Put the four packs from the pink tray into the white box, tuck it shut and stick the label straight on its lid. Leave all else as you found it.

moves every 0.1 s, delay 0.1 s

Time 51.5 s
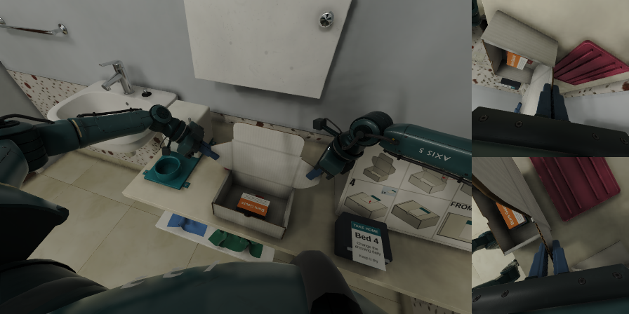C546 R555617343474594523565500576010e608550269 L484622368574567499501499600002e400561312 E519546

R491499495500525501500 L502499490499478500500e485484491
R492499496500521501500 L503499492500481500500e492480498
R493499498501519500500 L504499493500483500500
R493500498501517500500 L505499493499486499500
R493499499500515500500 L506499492499488499500
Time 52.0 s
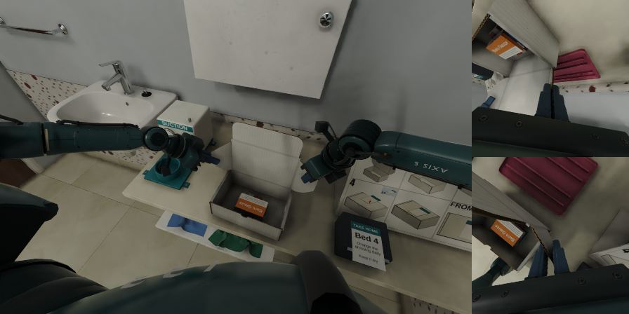C546 R551617340486594531591500542011e608548270 L484623363568567529462499592002e393553308 E519546

R494500499500514500500 L506499492499489499500
R494500500500514500500 L506500493499489499500
R492500499500518500500e490499509 L507500493499484500500e499526491
R489500500500524500500e486499512 L509500493500478500500e503534491
R488499500500528500500e481501515 L509500493500475499500
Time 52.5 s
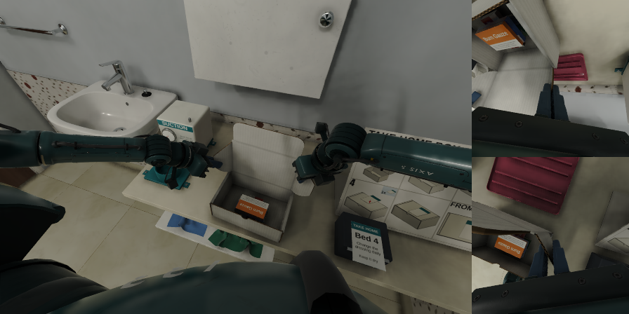C546 R548617339495594534599500514011e605548272 L486623359559568544441500580002e391557305 E519546

R488500501500529500500e481503514 L510499495500474499500
R488500503500529500500 L511499496500474499500
R488500504500529500500 L512499495500474499500
R489499505500528500500 L512499496500474499500
R490500505500528500500 L512499497500475500500
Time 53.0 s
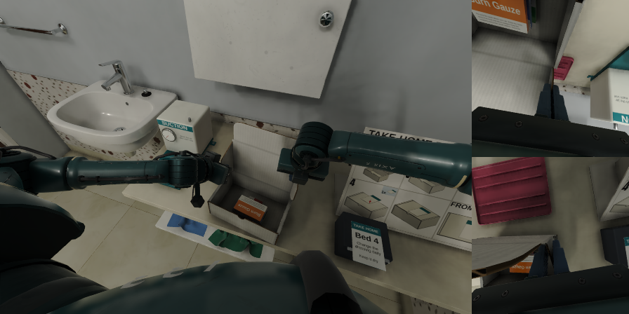C546 R543617340512594532593500464011e595550280 L490622356533567566411500545002e400573305 E519546

R491500504500519500500 L510499497500484499500
R494500502500508501500 L506499498500494499500
Le503499502
hold
L504500498
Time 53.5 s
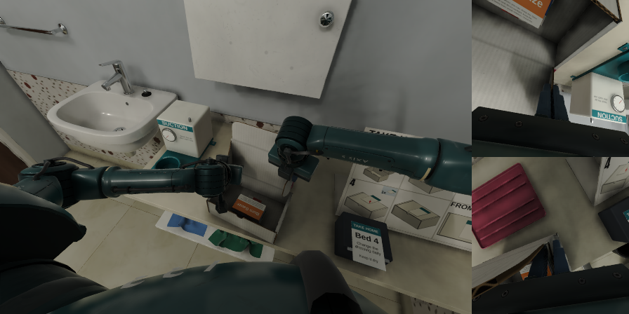C546 R541617341521594527579500439011e589551283 L492622356513567573402499519002e411582308 E519546

R497501501500499500489
R498500499500501500500 L502500499499505499500
R499499498500502501500 L501500499499508499500
R498499498500502501500 L501499499
R497500499501501500500 L502499498500504500500
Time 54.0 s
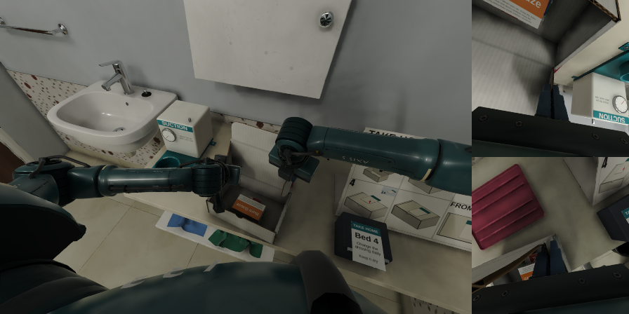C546 R541617340522594527578500438002e589551283 L492623356517567572403500523003e409580308 E519546

R495501497505500498500 L501502497505502497500
R493502493510499495500 L500506494510502494500
R492503490512498494500 L498508491513503492500
R492503490513498494500 L498508491514503492500
R492504490513498494500 L498509492514505493500
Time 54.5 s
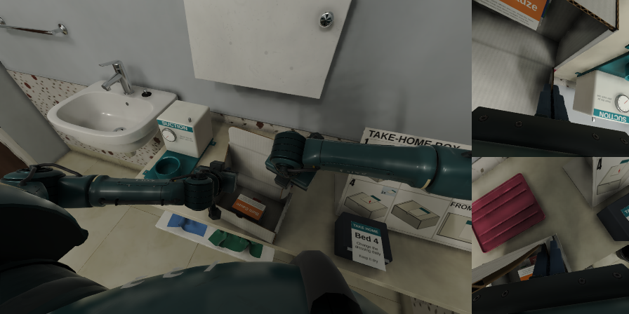C546 R540617338528588538578502437002e589552283 L491624354523556580403503525002e405582303 E519546

R491505490513497493500e491502504 L497510493515507494500e489504486
R491505491512495493500 L496510493515509495500
R492506491512494493500 L496510494515511496500
R492507491512494492500 L496511495515512498500
R492507491511493492500 L496511496515513499500
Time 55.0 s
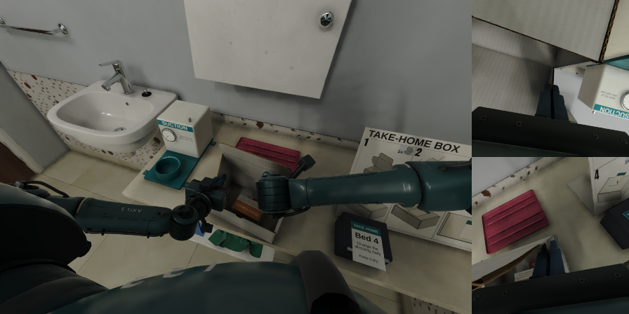C546 R538620333537574556581505441002e585553285 L488628352534533588406505535002e399584296 E519546

R494505494508494495500 L498508497510509500500
R495502498
hold
L503501499500502501500
R496500502501498501520
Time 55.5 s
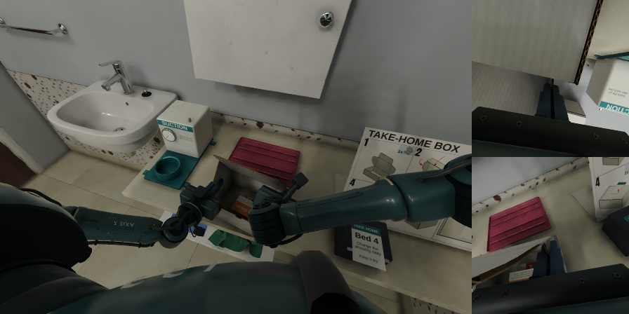C546 R536622329540562567585503447002e581556286 L486631351546517587411500547002e397584293 E519546

hold
R498500501
hold
R500499500
R494491489500499499500e493487505
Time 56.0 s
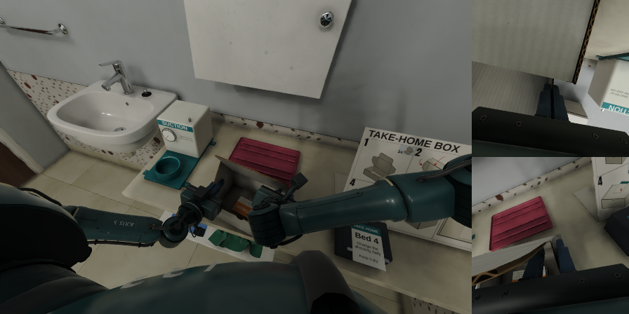C546 R536622330539562568585504448023e581556286 L486631350547518586412499548002e397584293 E519546

R488481476499498498537e486476509
R483474470494490497500e490465508
R485473473487481495500e504463502
R489469479482474493500
R493465483480471492500
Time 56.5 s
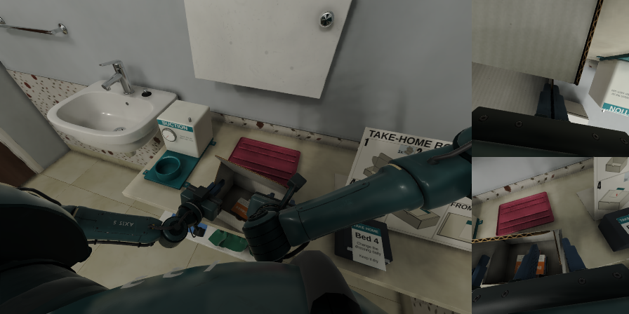C546 R530614320534564569590499457041e579543288 L487631350548518586413499549002e397584293 E519546

R495461490480470492500
R496457497480470492500
R493461508480470493500
R489467520480470494500
R490477533479470495500
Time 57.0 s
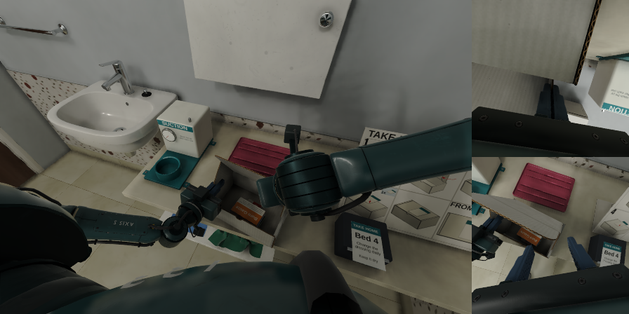C546 R526593316509586551596480517060e591521281 L486631351548518586413499549002e397584293 E519546

R495485540480469495500
R497497540480469495500 L500500500
R497507536480469494500
R494517530481470494500
R492523524483473495500
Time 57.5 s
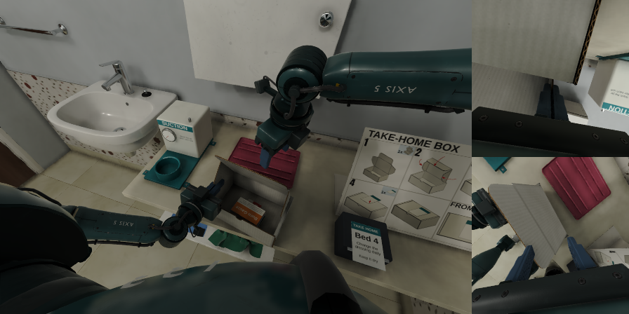C546 R522587334497598517570489571060e585523284 L486631350547518586412499548002e396584293 E519546

R494519514489482496500
R497508506496493498500
hold
R501500500
hold
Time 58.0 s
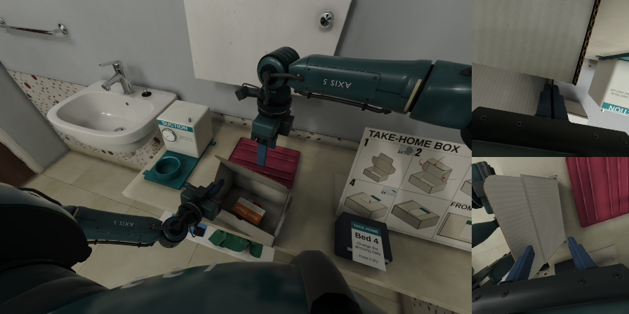C546 R520593341500600500548500588060e573530289 L486631351547518586412499548002e397584293 E519546

hold
R499504492500501500500
R498509483500502500500
R497513479500502500500
R496513480500502500500
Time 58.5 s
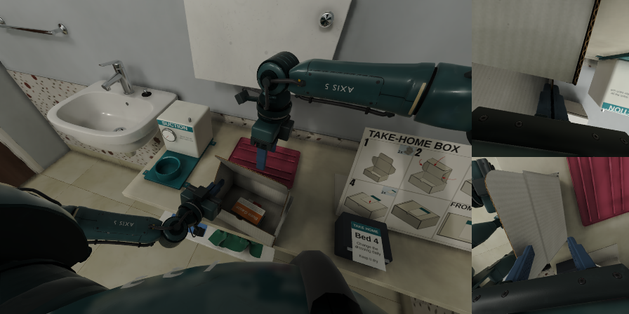C546 R519595338500600500550500587060e575530289 L486631350547518586412499548002e397584293 E519546

R493514482
R492517483
R492520486
R494523488
R496524492
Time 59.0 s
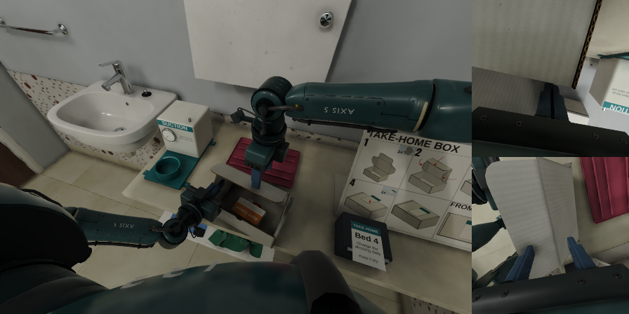C546 R516603329500600500552500586059e577533289 L487631350548516586413499549002e397585292 E519546

R498526495
R500526500500499500500
R503526504
R506524509
R507521511
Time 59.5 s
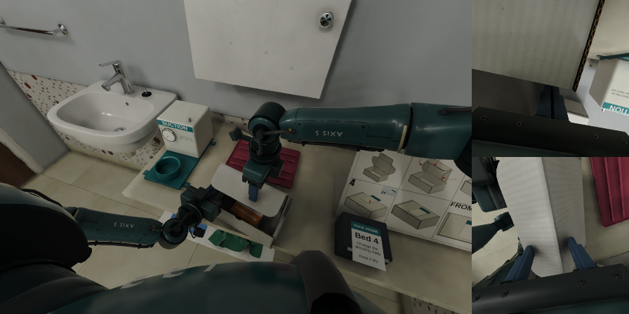C546 R516614329500600500551500586060e576539289 L487632350548517586413499549002e397585293 E519546

R505515507
R503509503
R501506500500500500486
hold
hold
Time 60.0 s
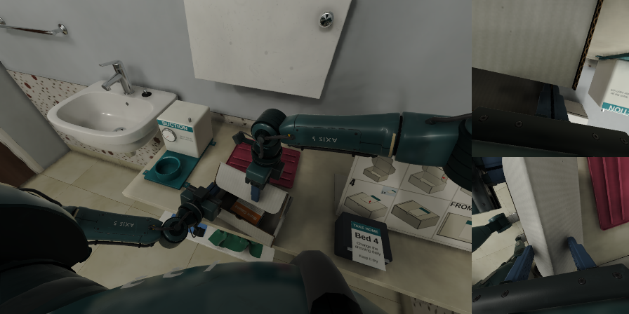C546 R518619332500600501551499586060e575542289 L486632350547518586412499548002e397584293 E519546

hold
hold
R500504497498499500500
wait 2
L500499502500500500514
hold
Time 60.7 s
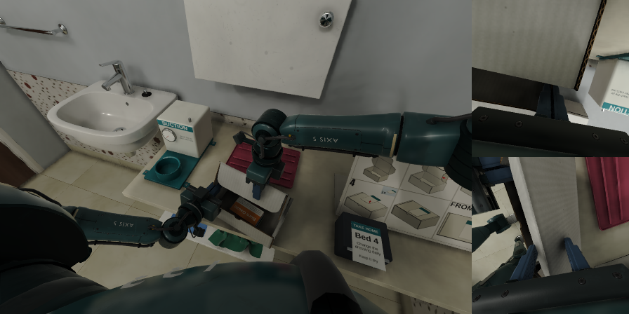C546 R518619332500600502551498586048e575542289 L486631350548517586413499549004e397584293 E519546

hold
R500503500 L500502499
L499502498
L495500492
L492498485
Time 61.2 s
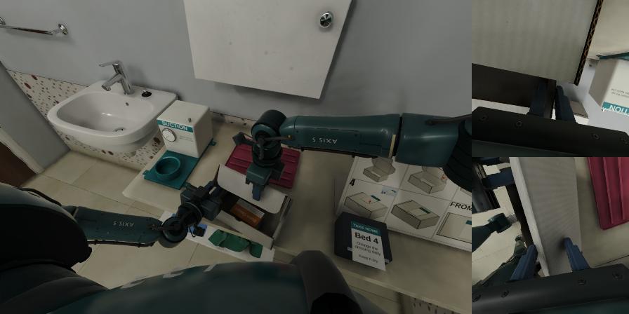C546 R518619332500600501551499586048e575542289 L486631350548517586413499549016e397584293 E519546

L490497481500501500500
L490496480500502500500
L490497481
L491497481500501500500
L490497481500502500500
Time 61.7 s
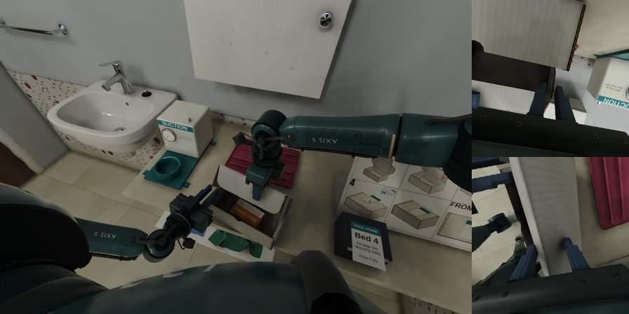C546 R518619332500600501551499586048e575542289 L481629340549518585414499550016e391581289 E519546

R500503499500500499500 L487495484
R498507497505500496500 L475491501e485476499
R496510494511500493500 L462487518
R495513492514499492500 L455484527
R495514492514499492500 L457485526499500500500
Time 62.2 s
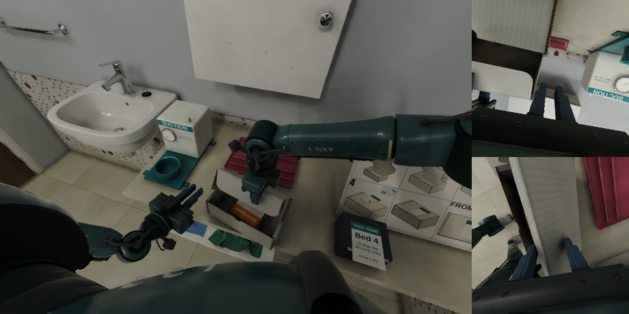C546 R517622330507599512551486585047e574541290 L468624340551517584414499552016e384570287 E519546

R495515493514499492500 L472489517
R495515494514500492500
R496516494513500492500
R496516495513499493500e482510502
R497517496514499493500e484520501
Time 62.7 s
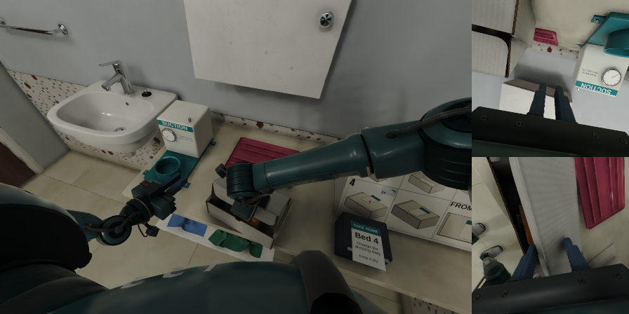C546 R515629327522591536547458578048e565540291 L459620346551518584415499552016e379559285 E519546

R497515497513500493500e485524500
R498510498508500495500e492520499
Re499509499
hold
R500501500
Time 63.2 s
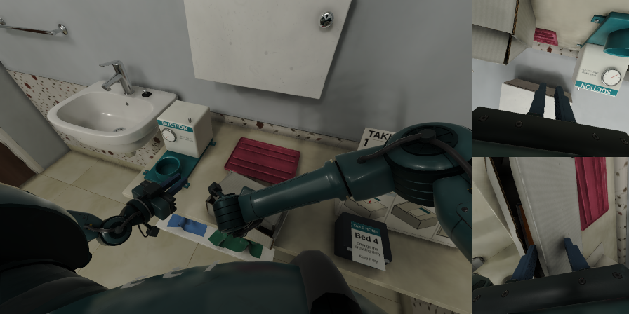C546 R514634325529582549542443570048e560549291 L459621346551518584415499552016e379559285 E519546

R500501500499500500532
R500497500
R499493500499500501500e505500500
R496493496494501504500e513507498
R493496491489501506500
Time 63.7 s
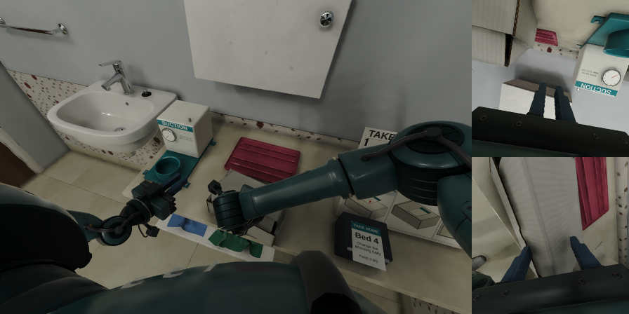C546 R514633325529583548542444571068e561548291 L459621346551518584415499552016e379559285 E519546

R490496488486501508500
R489496488486501508500
R493497492490501506500
hold
hold
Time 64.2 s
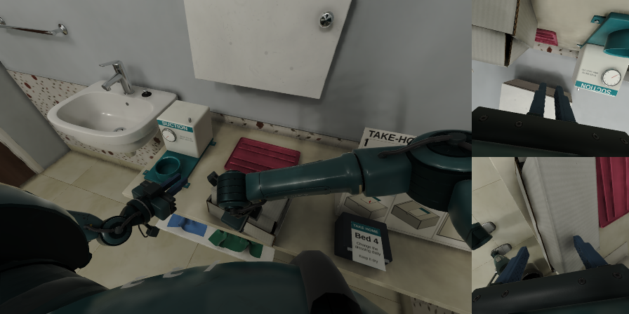C546 R509631320518594529550466580080e566551290 L459621346551518584415499552016e379560285 E519546

hold
R499508499
R499515498
R499519499
R500519501
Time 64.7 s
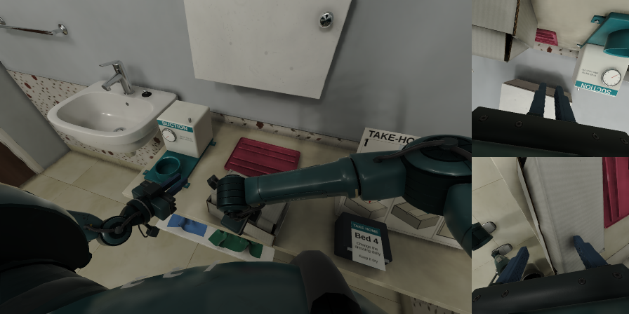C546 R509635319518594529550466580080e566553290 L459621346551518584415499552016e379560285 E519546

R501519502500500500500
R502518503
R502514503
R501510501
R501506501
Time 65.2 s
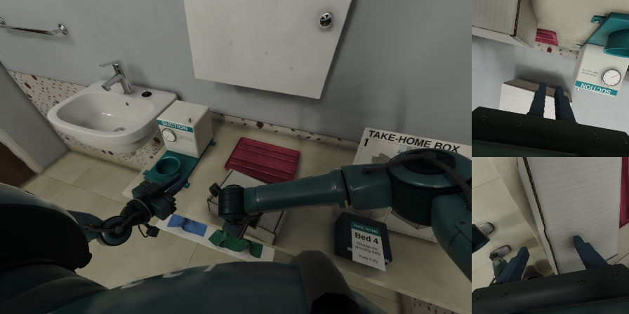C546 R509643321518594529550466580080e564558290 L459621346551518584415499552016e379560285 E519546

hold
hold
R500477496499500501500 L524499490503504504514
R504455494498499503460 L549498479506507509500
R519451505497498506460 L564497472509509512500
